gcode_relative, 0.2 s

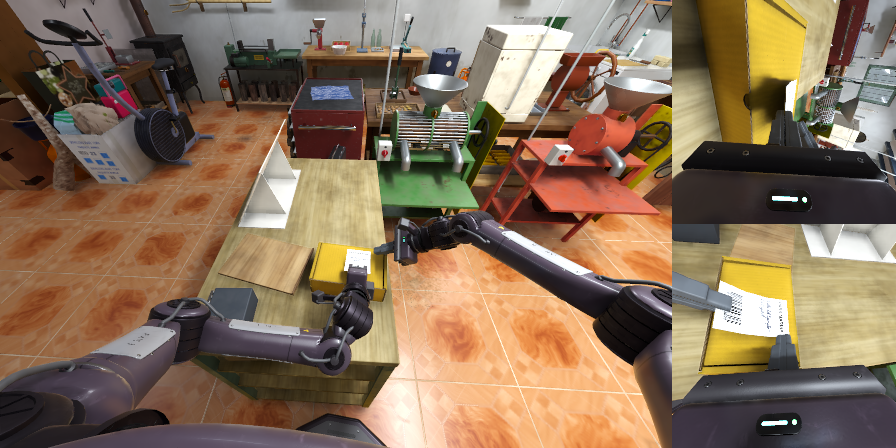R 607 -52 112, 17 72 -67, 97 0 24, 0. L 521 7 114, 86 0 -51, 51 0 86, 0. Base. Head 9 46. Camera 136 9 705, 69 11 -72, 15 -99 0

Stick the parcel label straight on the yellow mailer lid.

T1 G91 G1 X-0.2 Y33.6 Z-3.1 A0.1 B0.0 C-0.2 S0.0
T2 G91 G1 X-0.4 Y0.7 Z-6.5 A-0.1 B3.7 C0.1 S0.0
